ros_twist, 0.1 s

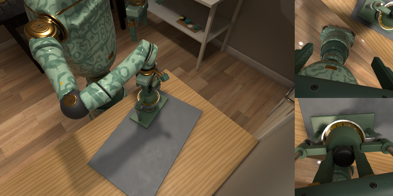R 441 -190 184, 0 -1 -100, -6 -100 1, 35. L 348 -20 350, 0 0 -100, 0 -100 0, 110. Base. Camera 633 -632 826, -23 51 -83, 94 34 -5

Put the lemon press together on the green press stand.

right_twist: {linear: {x: -0.007, y: 0.004, z: -0.011}, angular: {x: 0.00, y: 0.00, z: 0.00}}
right_gripper: {position: 0.060}
left_twist: {linear: {x: 0.000, y: 0.000, z: 0.000}, angular: {x: 0.00, y: 0.00, z: 0.00}}
left_gripper: {position: 0.110}
cmd_vel: {linear: {x: 0.000, y: 0.000}, angular: {z: 0.00}}
